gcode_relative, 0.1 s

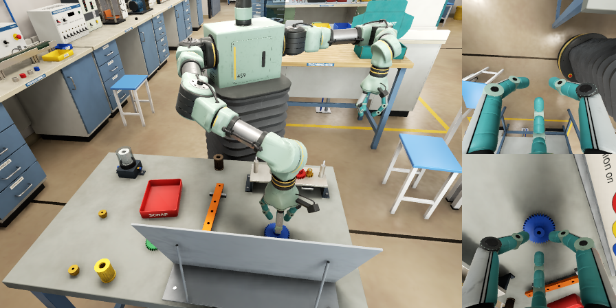R 627 -146 67, 0 0 -100, -1 -100 0, 38, tips 0 -27 146, 23 14 147, -23 14 147. L 354 391 164, 0 0 -100, 7 -100 0, 38, tips 0 27 147, 23 -14 147, -23 -13 147. Base. Camera 1039 -430 687, -75 27 -61, 36 93 -3

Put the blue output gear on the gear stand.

T1 G91 G1 X0.4 Y-0.6 Z-2.2 A0.0 B0.0 C0.0 S36.7
T1 M100 (index) -1.5 -1.1 -0.5
T1 M100 (middle) 1.5 -1.1 -0.5
T2 G91 G1 X0.0 Y0.0 Z0.0 A0.0 B0.0 C0.0 S37.8
